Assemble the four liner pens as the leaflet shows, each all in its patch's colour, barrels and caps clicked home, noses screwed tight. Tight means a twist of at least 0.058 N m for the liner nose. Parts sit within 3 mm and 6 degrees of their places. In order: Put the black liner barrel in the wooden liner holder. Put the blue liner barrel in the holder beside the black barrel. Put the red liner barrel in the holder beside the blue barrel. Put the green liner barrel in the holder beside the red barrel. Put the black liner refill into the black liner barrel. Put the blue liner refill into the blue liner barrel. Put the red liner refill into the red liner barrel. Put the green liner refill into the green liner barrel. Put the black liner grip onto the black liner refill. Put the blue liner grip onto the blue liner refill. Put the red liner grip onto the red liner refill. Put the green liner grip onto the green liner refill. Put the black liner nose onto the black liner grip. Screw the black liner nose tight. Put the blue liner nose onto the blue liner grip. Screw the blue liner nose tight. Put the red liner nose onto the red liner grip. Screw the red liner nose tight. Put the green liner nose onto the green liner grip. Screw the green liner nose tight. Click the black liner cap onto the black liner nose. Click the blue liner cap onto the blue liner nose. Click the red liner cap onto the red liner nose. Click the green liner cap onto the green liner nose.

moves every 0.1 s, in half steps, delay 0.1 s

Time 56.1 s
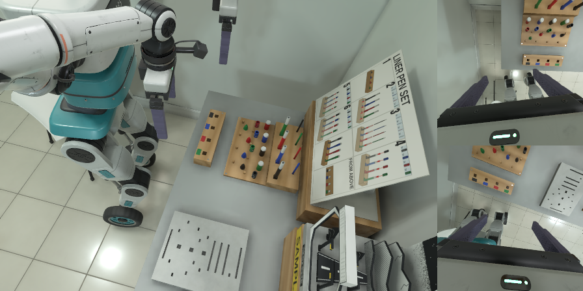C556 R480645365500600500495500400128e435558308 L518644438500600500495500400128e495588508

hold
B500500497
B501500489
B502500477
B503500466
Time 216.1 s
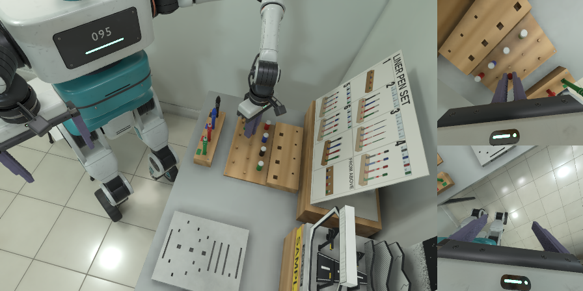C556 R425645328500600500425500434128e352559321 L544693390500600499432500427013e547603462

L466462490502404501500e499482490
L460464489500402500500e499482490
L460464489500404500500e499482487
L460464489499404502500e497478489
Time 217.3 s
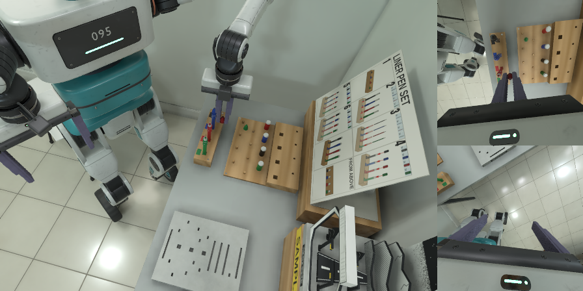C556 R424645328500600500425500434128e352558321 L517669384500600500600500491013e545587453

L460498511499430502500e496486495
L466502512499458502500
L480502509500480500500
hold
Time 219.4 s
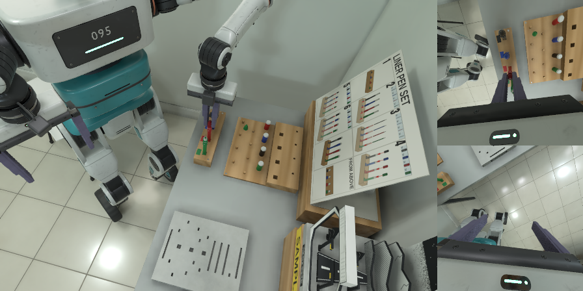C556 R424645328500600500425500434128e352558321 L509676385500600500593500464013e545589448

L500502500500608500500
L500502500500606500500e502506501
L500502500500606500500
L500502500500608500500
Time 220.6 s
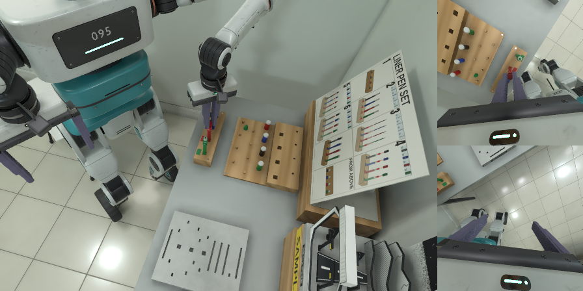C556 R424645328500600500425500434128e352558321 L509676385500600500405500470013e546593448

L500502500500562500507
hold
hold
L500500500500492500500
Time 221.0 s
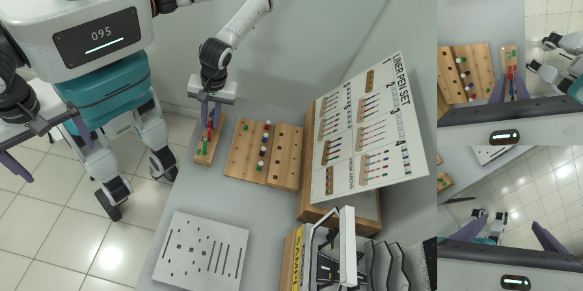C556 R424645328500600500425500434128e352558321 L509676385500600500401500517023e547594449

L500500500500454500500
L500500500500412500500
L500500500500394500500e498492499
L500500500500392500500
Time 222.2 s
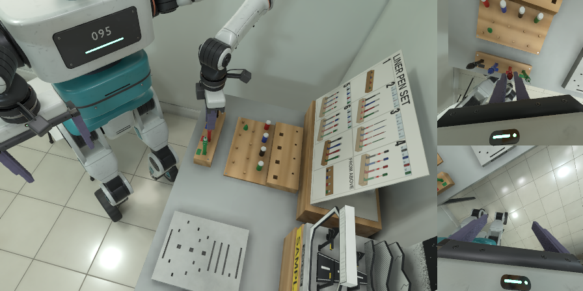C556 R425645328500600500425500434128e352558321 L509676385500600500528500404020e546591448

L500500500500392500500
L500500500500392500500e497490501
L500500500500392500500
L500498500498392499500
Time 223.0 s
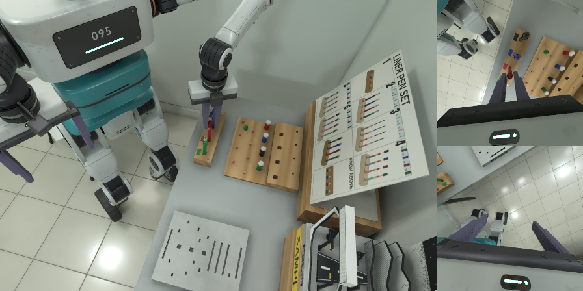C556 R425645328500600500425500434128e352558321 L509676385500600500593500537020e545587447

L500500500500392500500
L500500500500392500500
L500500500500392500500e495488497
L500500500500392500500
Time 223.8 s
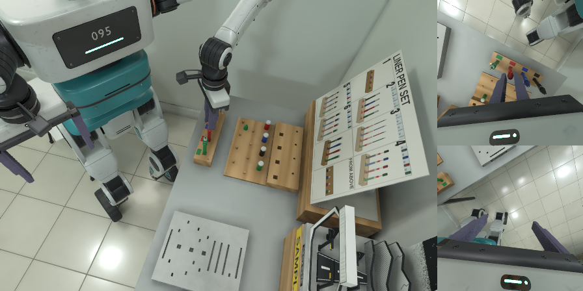C556 R424645328500600500425500434128e352558321 L509676385500600500456500590020e544584447

hold
L500500500500500500479
hold
hold
hold
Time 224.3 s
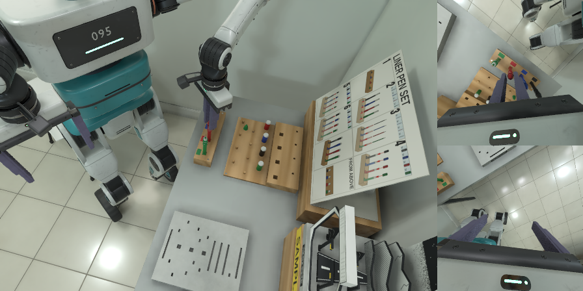C556 R425645328500600500425500434128e352558321 L509676385500600500448500585020e543583447

hold
hold
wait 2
L500500500500546500500
L500500500500592500500
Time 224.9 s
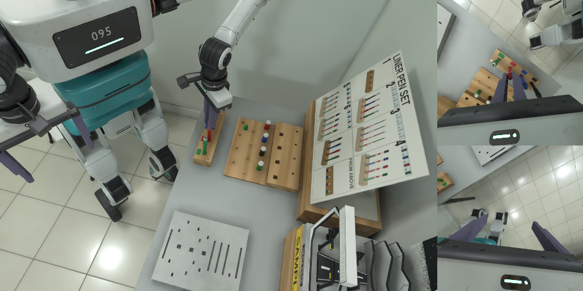C556 R424645328500600500425500434128e352558321 L509676385500600500452500588014e543583447

L500500500500608500500
L500500500500608500500e501506498
L500500500500608500500
L500500500500608500500
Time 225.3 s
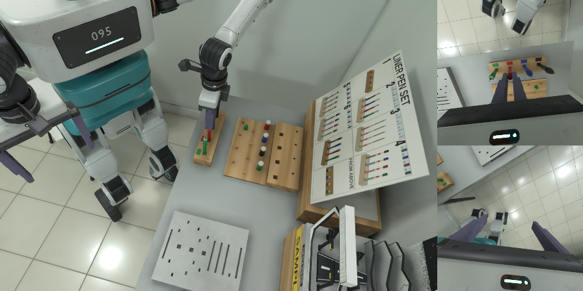C556 R425645328500600500425500434128e352558321 L509676385500600500532500595014e544585447

L500500500500608500500
L500500500500608500500e502504501
L500500500500608500500
L500500500500608500500
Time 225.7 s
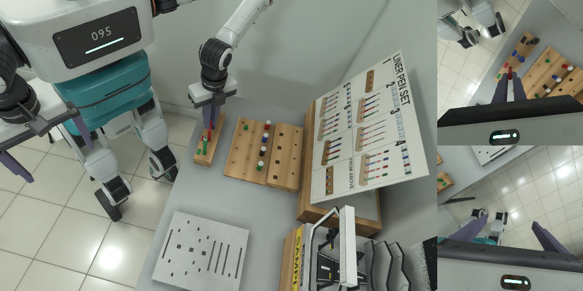C556 R424645328500600500425500434128e352558321 L509676385499600500592500540014e545587448

L502500501498608499500e500506500
L502500501498608499500
L500500500500608500500
L501500498501608498500
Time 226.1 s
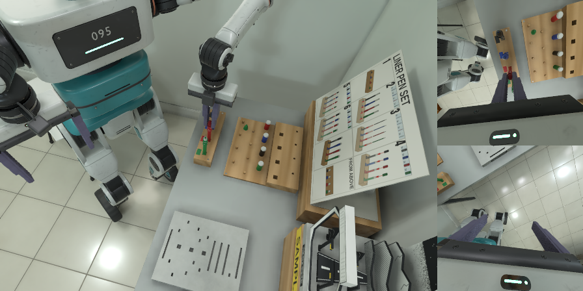C556 R424645328500600500425500434128e352558321 L509676385500600500591500459014e545589448

L501500498500608500500e502502501
L500500500500608500500
L500500500498608499500
L500500500498608499500e500506500
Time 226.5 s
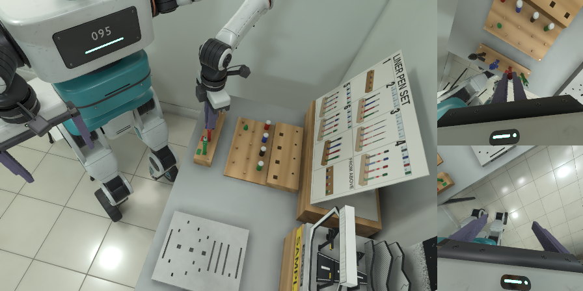C556 R424645328500600500425500434128e352558321 L509676385500600500531500405013e546591448

L500500500500608500500
L501500498500608500500
L501500498500608500500e502504501
L500500500500608500500
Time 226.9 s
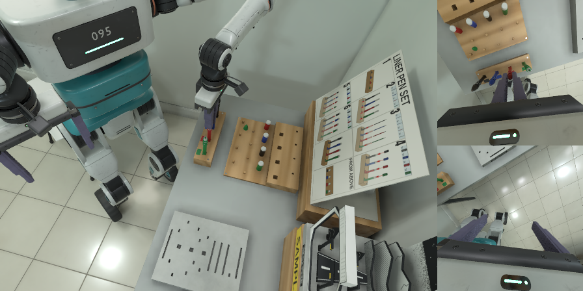C556 R424645328500600500425500434128e352558321 L509676385500600500450500413013e546593448

L500500500498608499500
L500500500500608500500e502504504
L500500500500608500500
L500500500500602500510e500500500
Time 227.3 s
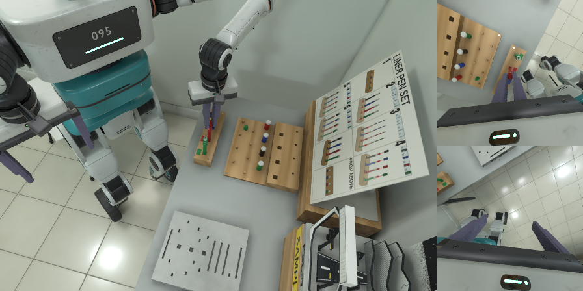C556 R424645328500600500425500434128e352558321 L509677385500600500402500479013e547594449

L500500500500562500507
L500500500500520500500
hold
L500500500500492500500
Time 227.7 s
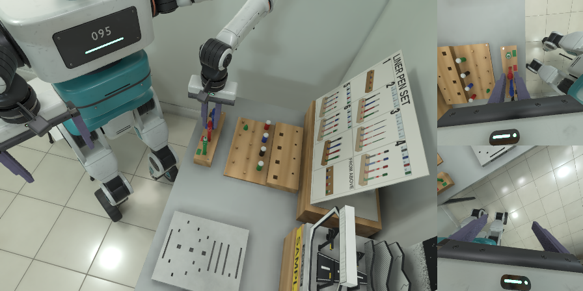C556 R424645328500600500425500434128e352558321 L509677385500600500401500517021e547594449

L500500500500454500500
L500500500500412500500
L500500500500394500500e498492499
L500500500500392500500
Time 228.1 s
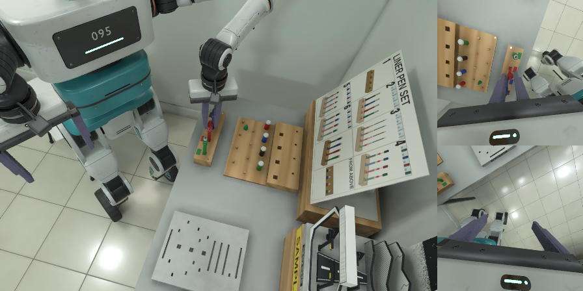C556 R425645328500600500425500434128e352558321 L509677385500600500404500472020e547594449

L500500500500392500500
L500500500500392500500e498492499
L500500500500392500500
L500500500500392500500
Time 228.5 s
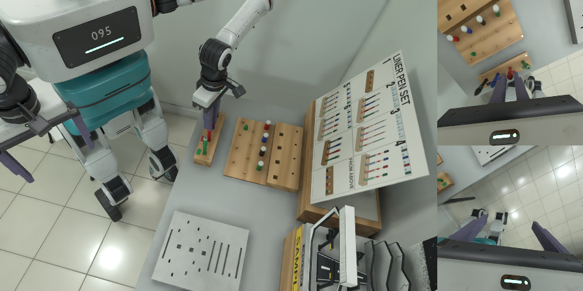C556 R425645328500600500425500434128e352558321 L509677385500600500457500410020e546592448

L500500500500392500500e498494499
L500500500500392500500
L500500500500392500500
L500500500500392500500e498492499
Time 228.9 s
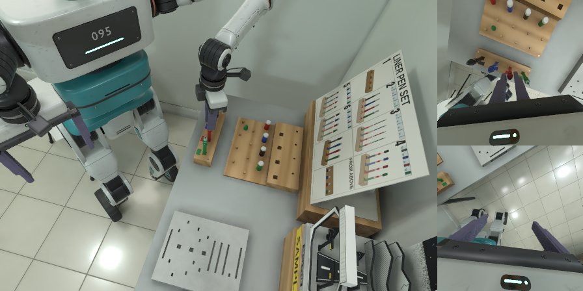C556 R424645328500600500425500434128e352558321 L509677385500600500538500407020e546591448

L500500500500392500500
L500500500500392500500e499492502
L500500500500392500500
L500500500500392500500e497488501
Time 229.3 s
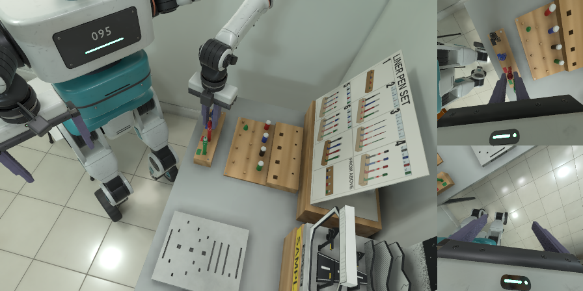C556 R424645328500600500425500434128e352558321 L509677385500600501594500466020e546590448

L500500500498392499500
L498500499498392499500
L500500500500392500500e498490499
L500500500500392500500
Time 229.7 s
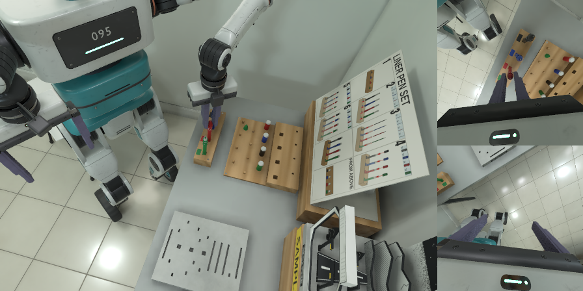C556 R424645328500600500425500434128e352558321 L509677385500600500588500547020e545588447

L500498500500392500500
L499500502500392500500e496490500
L500500500500392500500
L500500500500392500500
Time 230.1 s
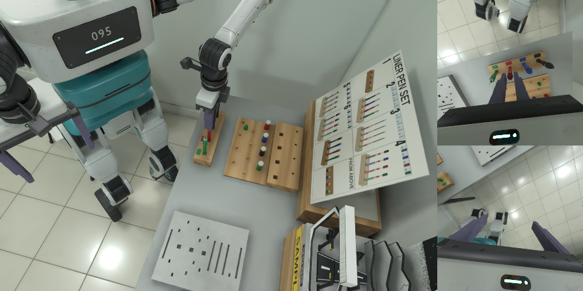C556 R424645328500600500425500434128e352558321 L509677385500600500525500597020e544586447

L500500500500392500500e497488498
L500500500500400500500
L500500500500438500500
L500500500
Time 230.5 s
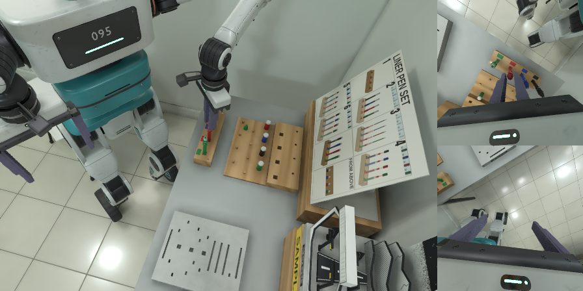C556 R424645328500600500425500434128e352558321 L509677385500600500451500587020e544584447

hold
L500500500500500500479
hold
hold
hold
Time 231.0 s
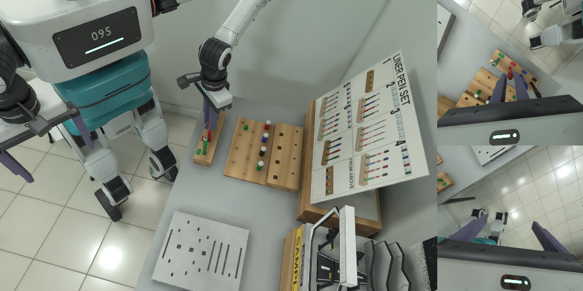C556 R424645328500600500425500434128e352558321 L509676385500600500448500585020e544583447

hold
hold
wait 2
L500500500500546500500
L500500500500592500500e501506498
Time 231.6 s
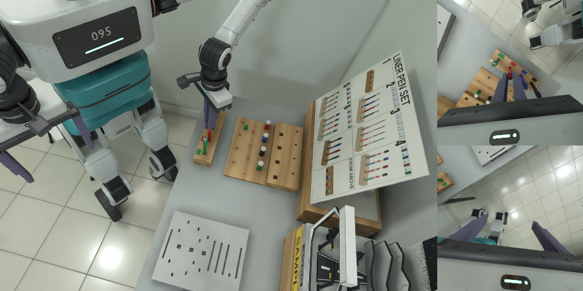C556 R424645328500600500425500434128e352558321 L509677385500600500452500588014e544584447

L500500500500608500500
L500500500500608500500
L500500500500608500500
L500500500500608500500e499502497
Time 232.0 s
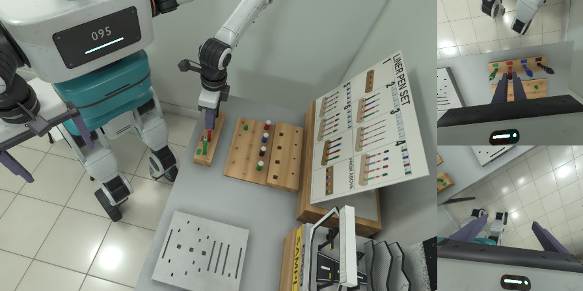C556 R424645328500600500425500434128e352558321 L509677385500600500532500595014e544586447

L500500500500608500500
L500500500500608500500
L500500500500608500500
L500500500500608500500e502506501
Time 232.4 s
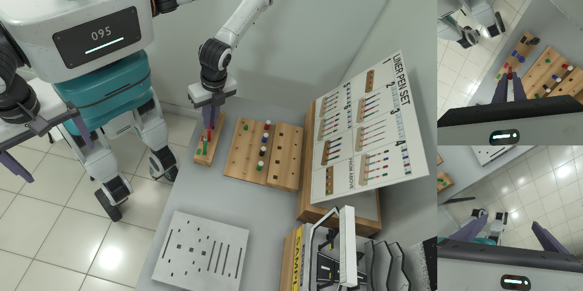C556 R424645328500600500425500434128e352558321 L509677385500600500592500540014e545587447

L500500500500608500500
L500500500500608500500
L500500500500608500500e502506501
L500500500500608500500
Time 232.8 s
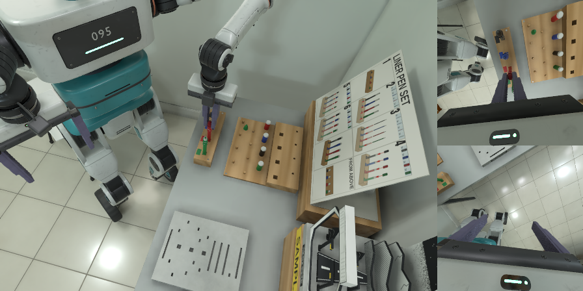C556 R425645328500600500425500434128e352558321 L509677385500600500591500459014e546590448

L500500500500608500500
L501500498500608500500e503506502
L501500498500608500500
L500500500498608499500e501502503
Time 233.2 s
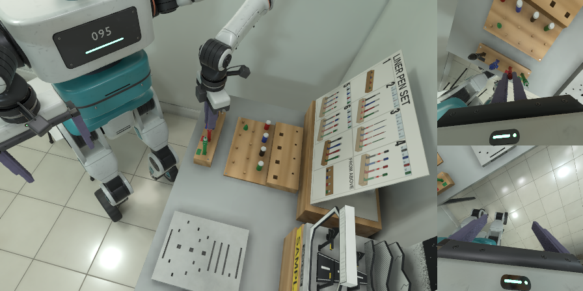C556 R425645328500600500425500434128e352558321 L509677385500600500531500405014e546591448

L500500500498608499500
L500500500500608500500
L501500498500608500500e502504501
L501500498500608500500
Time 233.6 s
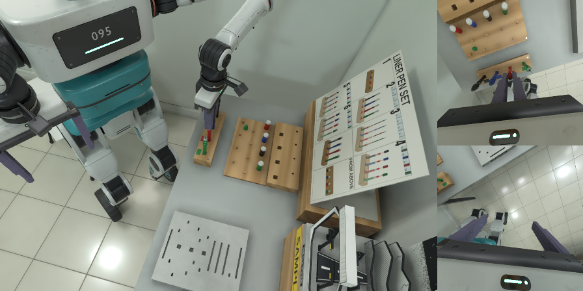C556 R425645328500600500425500434128e352558321 L509677385500600500450500413014e546593448

L500500500500608500500
L500500500500608500500e502506504
L500500500500608500500
L500500500500600500510e500502500
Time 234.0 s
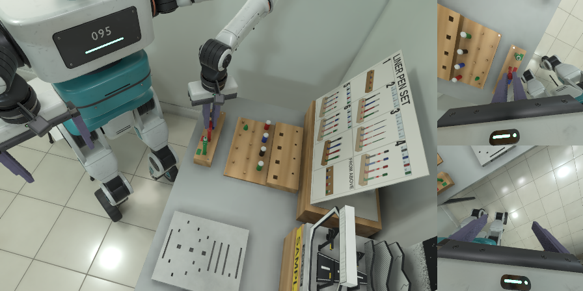C556 R424645328500600500425500434128e352558321 L509677385500600500402500479014e547594448

L500500500500562500507
L500500500500522500500
hold
L500500500500492500500
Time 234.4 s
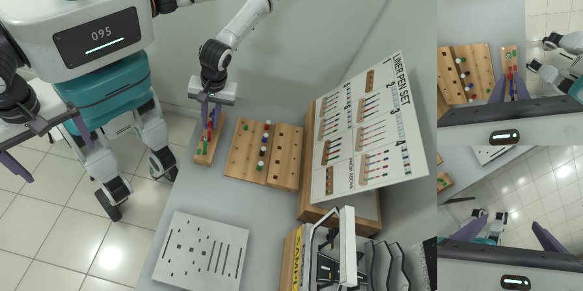C556 R424645328500600500425500434128e352558321 L509677385500600500402500517023e547594448

L500500500500456500500
L500500500500418500500e501496503
L500500500500402500500
L500500500500400500500e498492499
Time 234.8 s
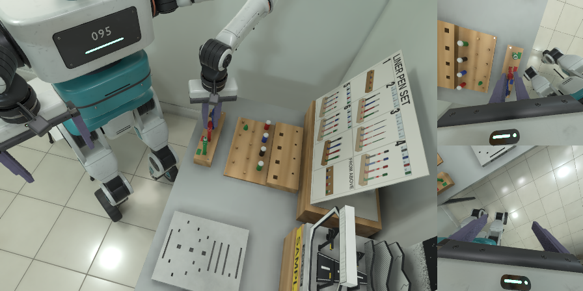C556 R425645328500600500425500434128e352558321 L509677385500600500403500475021e547594448

L500500500500400500500
L500500500500398500500
L500500500500398500500e498492499
L500500500500400500500
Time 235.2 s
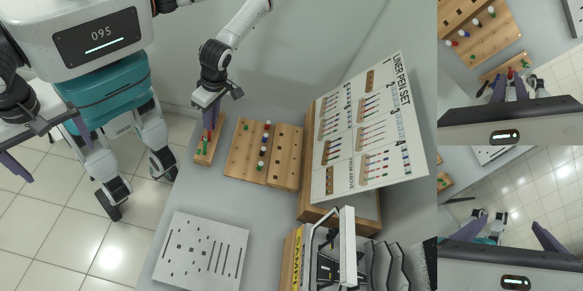C556 R424645328500600500425500434128e352558321 L509677385500600500449500414021e546593448

L500500500500400500500
L500500500500400500500e498494499
L500500500500400500500
L500500500500400500500
